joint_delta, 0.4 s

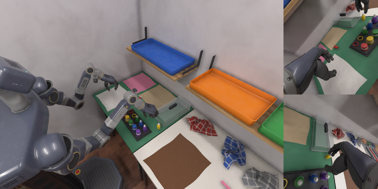R joints -40 46 28 81 -44 -90 31, 584 -87 122, 0 1 -100, 87 -49 -1, 40, tips 15 19 125, 24 74 125, 6 75 125, -10 40 66, -21 39 60. L joints 45 40 -30 109 40 -104 -11, 480 272 172, -1 0 -100, -94 34 0, 33, tips 15 -22 124, 24 -70 125, 6 -70 125, -10 -40 66, -21 -39 60. Torso joints 522. Base. Camera 233 -584 915, 37 62 -69, 82 -56 -6

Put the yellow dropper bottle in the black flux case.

R516537498433424477620499t500500500i500500500m500500500r500500499l500500500 L500500500500500500500501i500500500m500500500l500500500 B500500500
